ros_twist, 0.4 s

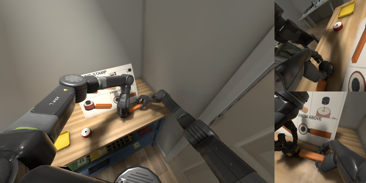R 535 110 18, -37 43 -83, 76 65 0, 22, tips 15 29 124, 23 66 125, 6 66 124, -11 43 56, -22 42 50. L 447 207 57, 0 -1 -100, 100 0 0, 37, tips 15 -20 124, 24 -73 126, 6 -73 125, -10 -40 66, -21 -40 59. Base. Camera 73 18 661, 68 15 -71, 22 -98 0

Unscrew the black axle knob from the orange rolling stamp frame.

right_twist: {linear: {x: 0.000, y: 0.000, z: 0.000}, angular: {x: 0.00, y: 0.00, z: 0.00}}
right_gripper: {position: 0.008}
right_thumb: {thumb_x: 0.000, thumb_y: 0.004, thumb_z: -0.001}
right_index: {index_x: 0.000, index_y: 0.000, index_z: 0.000}
right_middle: {middle_x: -0.001, middle_y: -0.004, middle_z: -0.002}
right_ring: {ring_x: 0.000, ring_y: 0.000, ring_z: 0.000}
right_little: {little_x: 0.000, little_y: 0.000, little_z: 0.000}
left_twist: {linear: {x: 0.001, y: 0.001, z: 0.000}, angular: {x: 0.00, y: 0.00, z: -0.05}}
left_gripper: {position: 0.037}
left_thumb: {thumb_x: 0.000, thumb_y: 0.000, thumb_z: 0.000}
left_index: {index_x: 0.000, index_y: 0.002, index_z: 0.000}
left_middle: {middle_x: 0.000, middle_y: 0.000, middle_z: 0.000}
left_ring: {ring_x: 0.000, ring_y: 0.000, ring_z: 0.000}
left_little: {little_x: 0.000, little_y: 0.000, little_z: 0.000}
cmd_vel: {linear: {x: 0.000, y: 0.000}, angular: {z: 0.000}}
